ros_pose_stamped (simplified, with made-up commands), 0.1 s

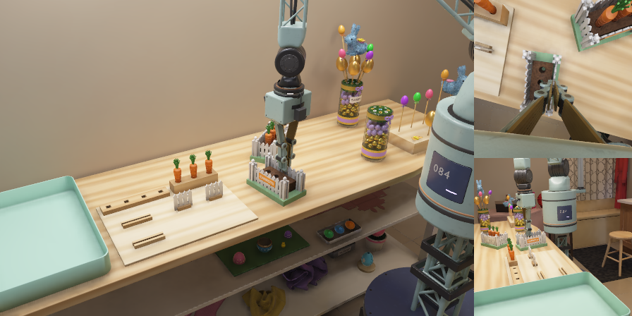R 446 -356 844, 0 0 -100, -99 -17 0, 3. Base. Camera 1193 645 1543, -43 -76 -48, -87 50 0
pose: {position: {x: 0.4462, y: -0.3563, z: 0.8441}, orientation: {x: -0.765, y: 0.644, z: -0.001, w: 0.000}}
gripper: {position: 0.0035}
base: {forward: 0.0000, left: 0.0000, turn_left: 0.000}

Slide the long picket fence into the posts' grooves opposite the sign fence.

pose: {position: {x: 0.4461, y: -0.3567, z: 0.8364}, orientation: {x: -0.765, y: 0.644, z: -0.004, w: 0.000}}
gripper: {position: 0.0000}
base: {forward: 0.0001, left: 0.0000, turn_left: 0.000}
